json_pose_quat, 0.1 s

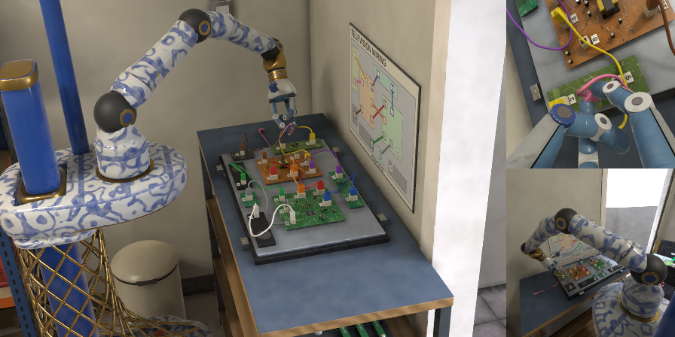R 574 167 97, 6 -58 -81, -54 66 -52, 18, tips 0 28 102, 11 3 148, -12 2 149. Base. Camera 107 -1742 1053, 15 86 -49, 98 -21 -6
{"arm": {"position": [0.574, 0.167, 0.097], "rotation": [0.060, 0.276, -0.910, 0.303], "gripper": 0.018, "thumb": [0.000, 0.028, 0.102], "index": [0.011, 0.003, 0.148], "middle": [-0.012, 0.002, 0.149]}, "base": [0.000, 0.000, 0.000]}

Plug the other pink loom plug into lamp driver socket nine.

{"arm": {"position": [0.576, 0.164, 0.098], "rotation": [0.045, 0.176, -0.910, 0.372], "gripper": 0.004, "index": [-0.002, 0.001, 0.143], "middle": [0.000, 0.000, 0.143]}}
